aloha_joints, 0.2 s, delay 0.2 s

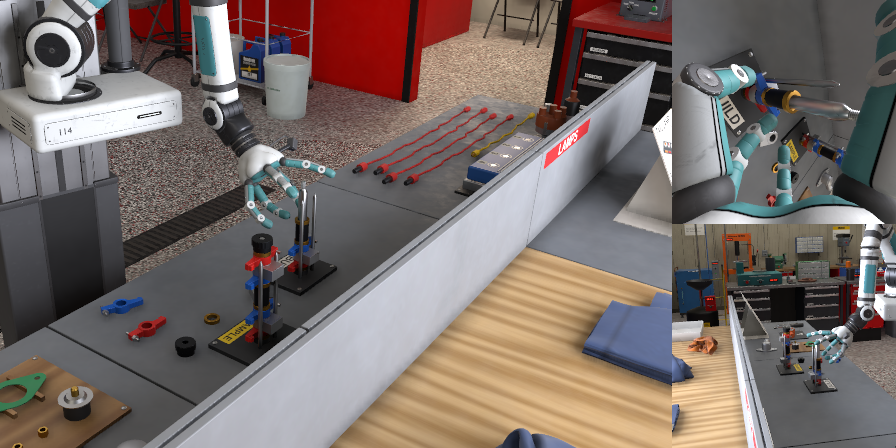R joints -54 36 138 42 -41 66, 423 303 971, 69 19 -69, 46 -86 23, 139, tips 0 -59 146, 108 -35 132, 67 92 132, -35 48 146, -15 -5 147. Torso joints 812. Camera 1576 -612 1670, -66 60 -44, 65 75 5
[-0.934, 0.631, 2.404, 0.741, -0.721, 1.149, 0.88, 0.000, -0.059, 0.146, 0.108, -0.035, 0.132, 0.067, 0.092, 0.132, -0.035, 0.048, 0.146, -0.015, -0.005, 0.147, 0.812]

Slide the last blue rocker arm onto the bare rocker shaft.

[-0.914, 0.584, 2.489, 0.694, -0.642, 0.964, 0.88, 0.000, -0.059, 0.146, 0.109, -0.035, 0.132, 0.067, 0.092, 0.132, -0.035, 0.048, 0.147, -0.016, -0.005, 0.148, 0.812]
